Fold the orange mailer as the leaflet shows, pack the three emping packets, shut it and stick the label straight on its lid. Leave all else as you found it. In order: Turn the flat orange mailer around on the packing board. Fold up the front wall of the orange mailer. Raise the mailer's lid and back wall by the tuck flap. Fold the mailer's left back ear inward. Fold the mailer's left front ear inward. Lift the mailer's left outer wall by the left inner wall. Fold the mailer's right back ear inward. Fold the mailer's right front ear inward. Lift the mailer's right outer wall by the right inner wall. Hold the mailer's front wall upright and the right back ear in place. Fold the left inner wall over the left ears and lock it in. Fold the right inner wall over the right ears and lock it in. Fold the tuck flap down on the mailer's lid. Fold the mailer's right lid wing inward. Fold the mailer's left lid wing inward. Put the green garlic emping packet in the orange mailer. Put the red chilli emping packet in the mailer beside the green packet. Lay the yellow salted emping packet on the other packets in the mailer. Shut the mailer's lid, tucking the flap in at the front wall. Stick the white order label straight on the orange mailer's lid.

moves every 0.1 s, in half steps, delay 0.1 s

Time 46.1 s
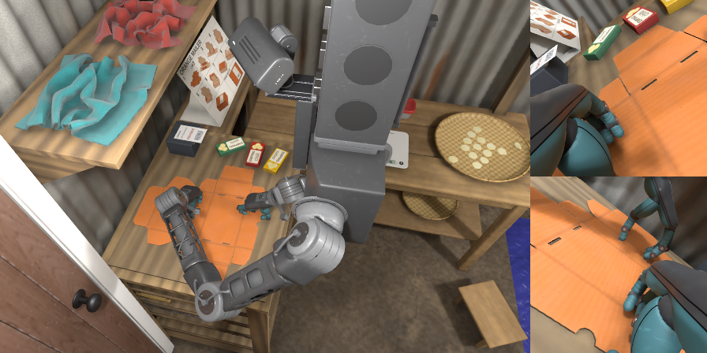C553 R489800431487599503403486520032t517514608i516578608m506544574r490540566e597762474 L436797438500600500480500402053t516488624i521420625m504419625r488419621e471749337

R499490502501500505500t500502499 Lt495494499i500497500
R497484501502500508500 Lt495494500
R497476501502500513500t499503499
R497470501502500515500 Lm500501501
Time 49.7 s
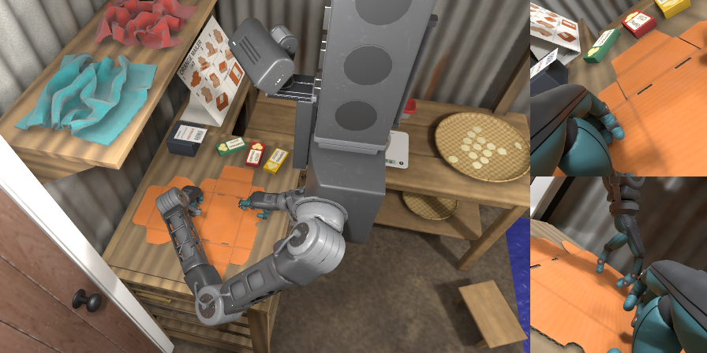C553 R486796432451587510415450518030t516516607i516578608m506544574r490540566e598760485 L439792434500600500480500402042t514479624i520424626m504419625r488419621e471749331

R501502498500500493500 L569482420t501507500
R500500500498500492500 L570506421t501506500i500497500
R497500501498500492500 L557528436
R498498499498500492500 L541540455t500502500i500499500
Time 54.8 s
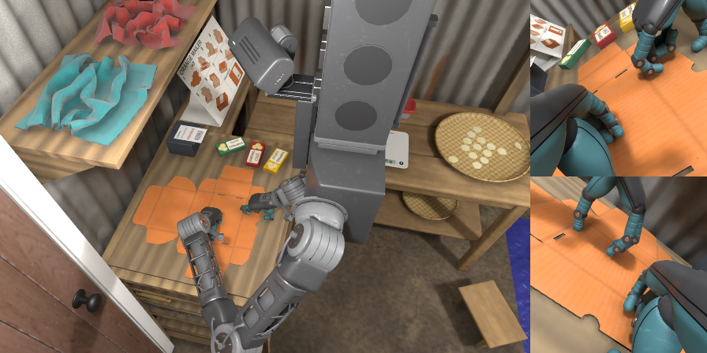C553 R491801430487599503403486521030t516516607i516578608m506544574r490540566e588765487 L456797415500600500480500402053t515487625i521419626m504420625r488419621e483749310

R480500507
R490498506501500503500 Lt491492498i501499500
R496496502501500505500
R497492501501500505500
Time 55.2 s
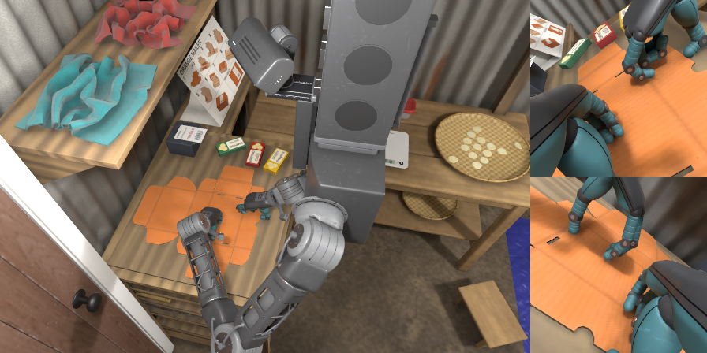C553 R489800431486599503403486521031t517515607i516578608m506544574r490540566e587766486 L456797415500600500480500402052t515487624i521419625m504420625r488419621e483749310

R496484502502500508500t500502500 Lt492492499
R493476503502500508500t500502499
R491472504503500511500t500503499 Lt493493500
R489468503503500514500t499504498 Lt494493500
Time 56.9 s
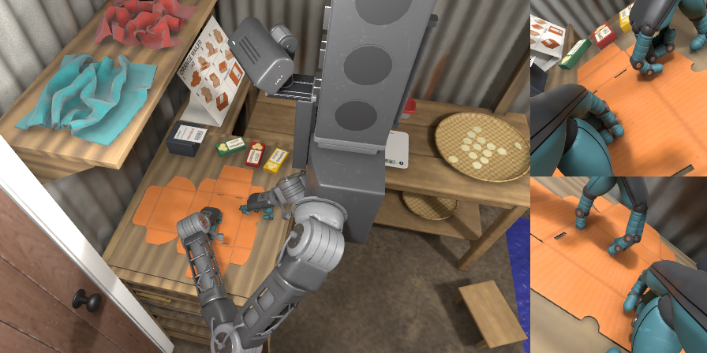C553 R492801430492600502403492521030t516516607i516578608m506544574r490540566e588765486 L456797415500600500480500402051t514486624i521419626m504420625r488419621e483749310

R495510504 Lt497496500i500501500
R488510505
R483510506 Lt497497500
R482510508 Lt498497500
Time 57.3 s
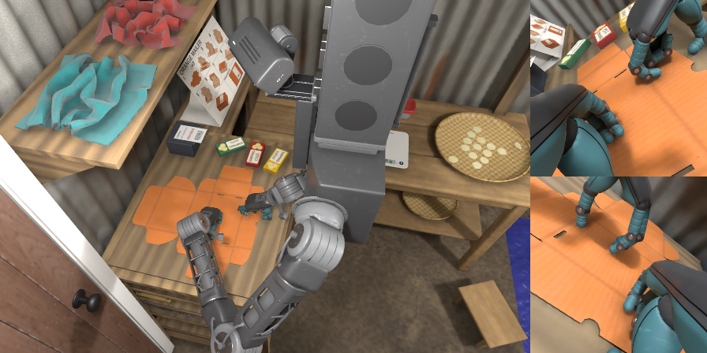C553 R490801430494600501402494521030t516516607i516578608m506544574r490540566e586767485 L456797416500600500480500402051t514486624i521419625m504420625r488419621e483749310

R486510508
R492510505
Li499501500
Rt500501500 Lt499497500
hold
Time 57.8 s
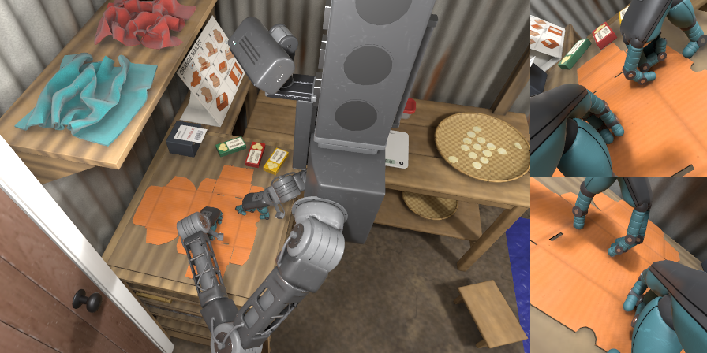C553 R489801431494600501402494521031t516515607i516578608m506544574r490540566e585767484 L456797416500600500480500402051t514486624i521419625m504420625r488419621e483749311

R495508504502500508500 Lt500498500m499499500
R495504504504500516500 Li500502500m499499501
R497502505506502525500t500502500 Lt500498501
R498498503509502528500
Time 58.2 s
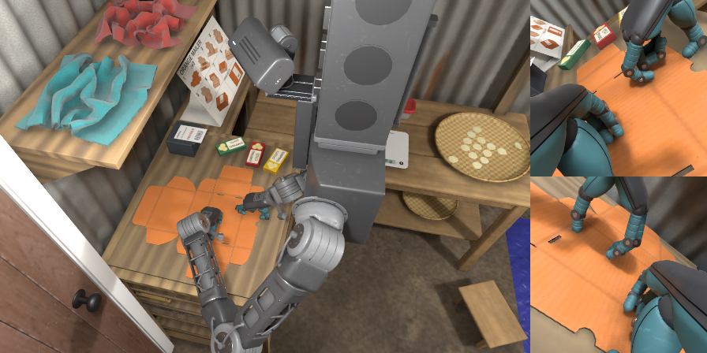C553 R488800431485599503403485521032t516514607i516578608m506544574r490540566e587766486 L456797416500600500480500402052t514487624i521420625m504420625r488419621e483749311

R498496503508500530500t499503499
R496492502506498529500 Lt501498501m500498501
R496490502505500526500t499504499e503492523
R496486502505500524500
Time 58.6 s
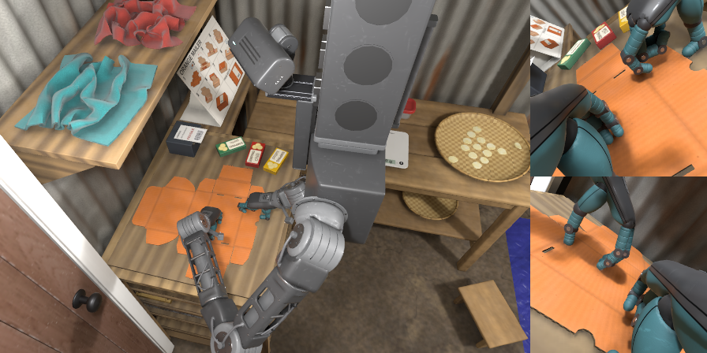C553 R488799431470595506407469520032t516514608i516578608m506544574r490540566e590764489 L456797416499600499480499402051t514486625i521420625m504420625r488419621e483749311

R497482501505500519500 Li500501501
R497482501504500516500t501504498
R495486501 Lt501499500
Rt501505498
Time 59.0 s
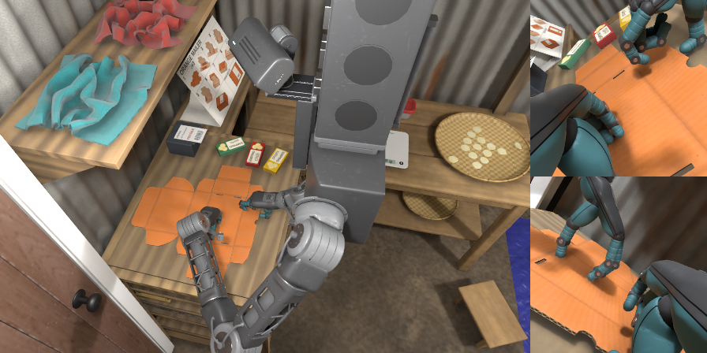C553 R488796431458590509412457519031t515515608i516578608m506544574r490540566e590763492 L456797416499600500480500402051t514486625i521421626m504420626r488419621e483749311

Lm501498500
R495498501501500503500t501505498 Li501500500
hold
Rt501504498 L506530494
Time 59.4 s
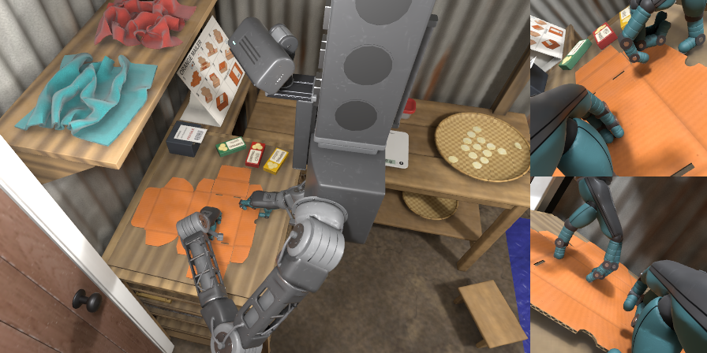C553 R488796431458590510412457519030t515516607i516578608m506544574r490540566e590763492 L455797416499600500480500402052t515486624i521420626m505419625r488419621e483749311

R494494499500498507500 Li501500500
R494488499502494520500t501503498 Lt501499500
R494484499504494528500 Li501499500m499499500
R498482499506496529500
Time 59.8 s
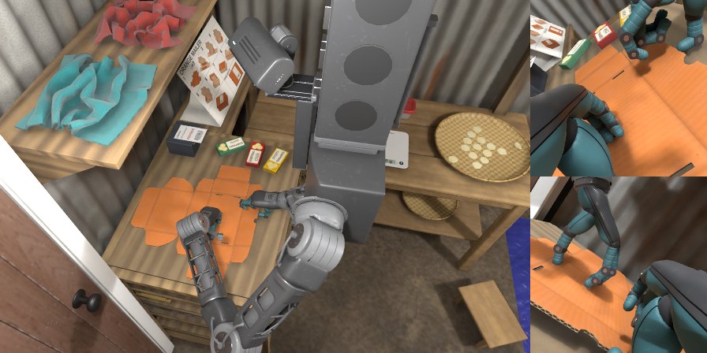C553 R488794431448585510416447515029t515517607i516578608m506544574r490540566e590762495 L455797416499600500480500402052t515487624i521420625m505419625r488419621e483749311

R496480500504500528500t502502498 Lt501499501m499500501
R495480501505500524500
R491478499502500520500
R488480500502500515500t501500499
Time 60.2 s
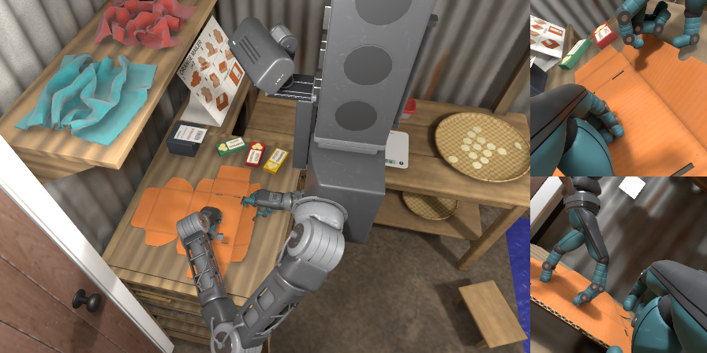C553 R487790431435575512426434513028t516518606i516578608m506544574r490540566e589761497 L455797416499600500480500402052t515487624i521420625m504419625r488419621e483749311

R488480500503500511500 Lt502499500
R486480501500500507500
R483480501499500506500t501499500
R482482503 Lm500500501
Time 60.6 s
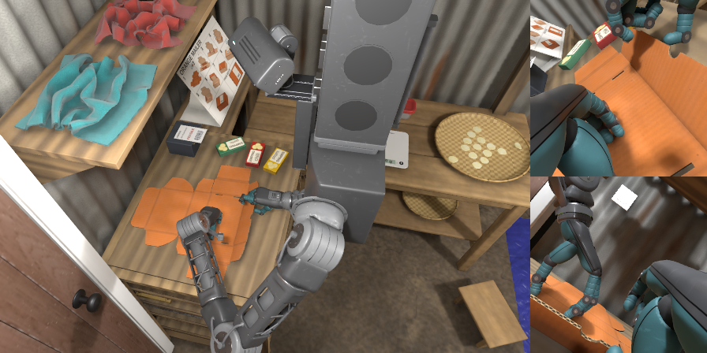C553 R484786432431571512430430512028t516518606i516578608m506544574r490540566e588762498 L455797416499600500480500402052t515487624i521420625m504419625r488419621e483749311

R486486501t501499500 Lt502499501
Li501499500m500501500
Rt500499499
hold
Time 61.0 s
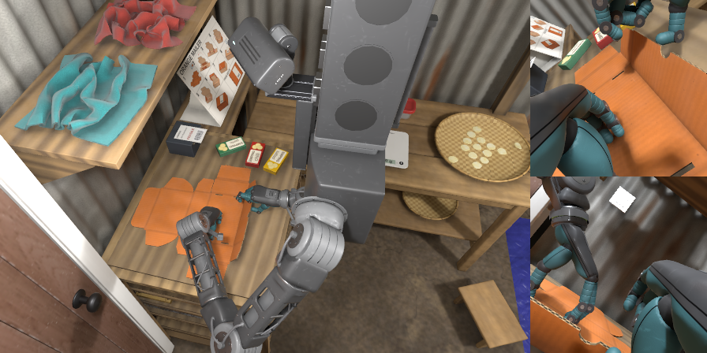C553 R483784432431571512430430512030t517516607i516578608m506544574r490540566e588762497 L455797416499600500480500402052t515487624i522420625m504419625r488419621e483749311

hold
R496500507 Li500499501
R492500514500500500500
R487502513499500497500
R486508508500500493500t498499499
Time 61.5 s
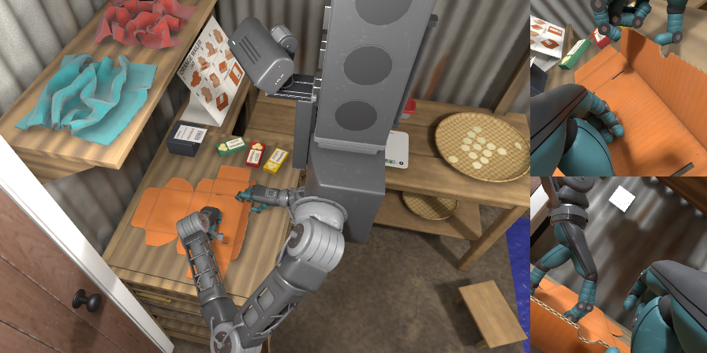C553 R482784433431571512430430513030t518516607i516578608m506544574r490540566e587762498 L455797416499600500480500402052t515486624i521420626m504419625r488419621e483749311

R493514503498500487500 Li500499500
R502520501498500480500t498500499
R509526501496500475500 Li499499500
R510528499495500474500 L506526494
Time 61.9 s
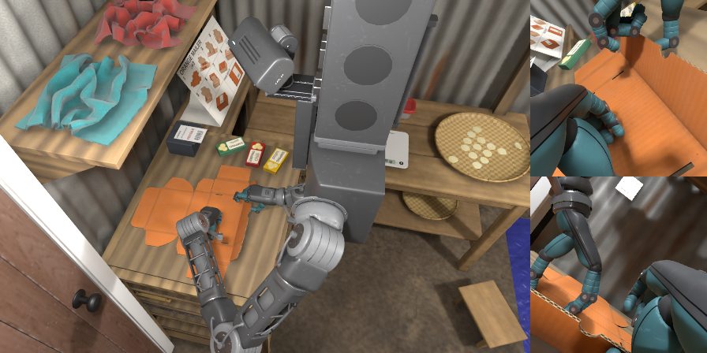C553 R481789434440579511422439514030t516516607i516578608m506544574r490540566e588762496 L455797416499600500479500402051t515486624i521420626m504420625r488419621e483749311

R510528499495500476500t499500499 L506500494
R507526500496500479500 L501474498
R505520499 L474468529503498499500t501501500
R505514499t500499500 L441478560502496501500t499501500i500501500
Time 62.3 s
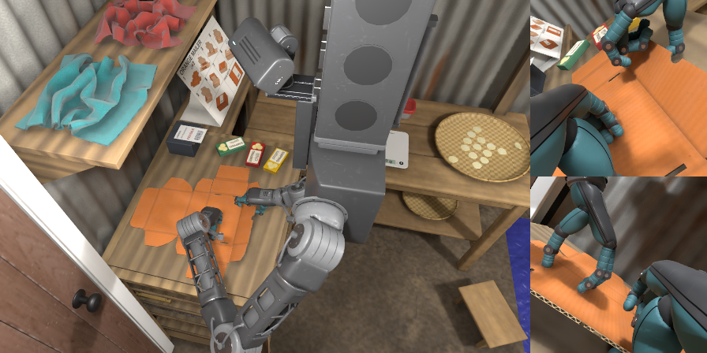C553 R483795433453588508413453515029t515517607i516578608m506544574r490540566e589763495 L455794416500600500480500402052t517486625i520419626m504420625r488419621e481749312

R504510500t501499500 L428490578
L426492577500498500500
L431492568500496500500
L442498559
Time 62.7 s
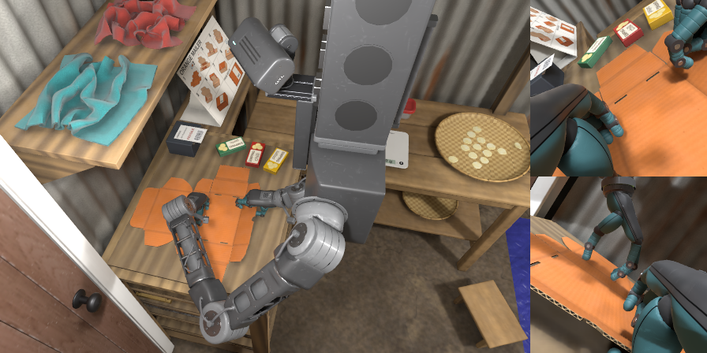C553 R484796433453588508413453515030t516516607i516578608m506544574r490540566e589763495 L440792431501600500482500402052t516487625i520419626m504420625r488419621e472749331

L466514533
L488530512
L500536500
L500530500
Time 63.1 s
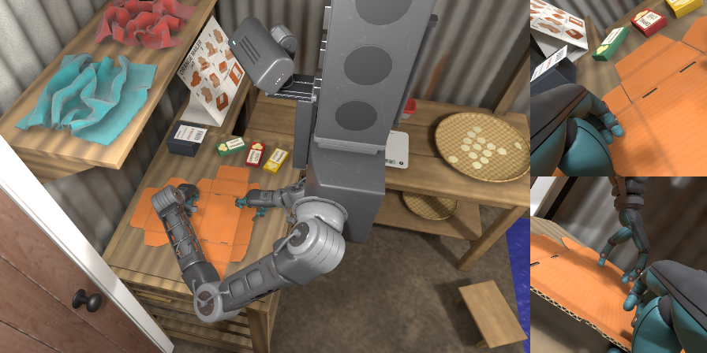C553 R484796433453588508413453515030t516516607i516578608m506544574r490540566e589763495 L434794437501600500483500402052t516487625i520419626m504420625r488419621e470749336

L500526500
L501524498
L505526496t498499499
Lt497498499
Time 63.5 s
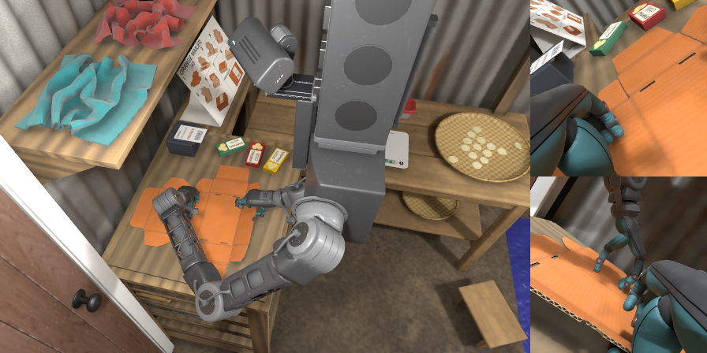C553 R484796433453588508413453515030t516516607i516578608m506544574r490540566e589762495 L434797438500600500483500401054t517489625i521420626m504420625r488419621e471749337

Li501500500m500499500
Lt496497500
Lt496496500
R499494502 Lt495496500
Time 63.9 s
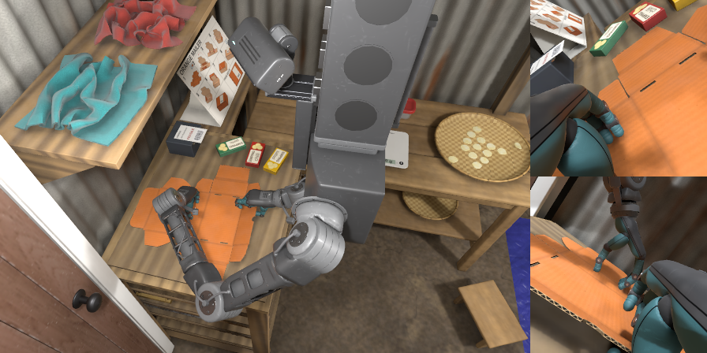C553 R484796433453588508413453515030t516516607i516578608m506544574r490540566e589763495 L434797438500600500483500401054t517489624i521420625m504420625r488419621e471750337

R496486502498498499500 Lt495495500
R492472502499498497500
R490460501500500496500e490508497 L505524496t494495500
R486446501
